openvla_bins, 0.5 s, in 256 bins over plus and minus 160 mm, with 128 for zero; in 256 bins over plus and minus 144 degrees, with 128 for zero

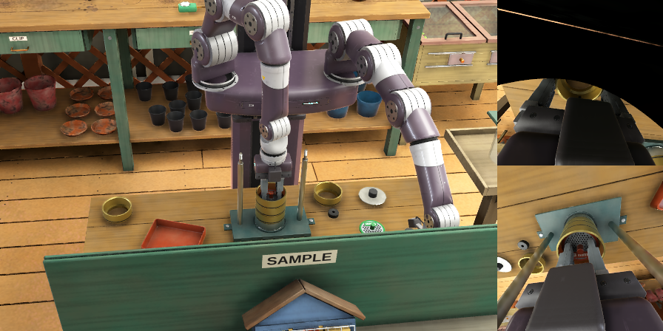R 63 77 1603, -2 79 62, -99 6 -10, 30. L 442 299 1481, -2 79 61, -99 6 -10, 83. Base. Camera 1168, 2 -79 -62

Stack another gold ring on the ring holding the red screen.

129 114 111 128 128 128 80 127 109 115 128 128 128 197 128 128 128
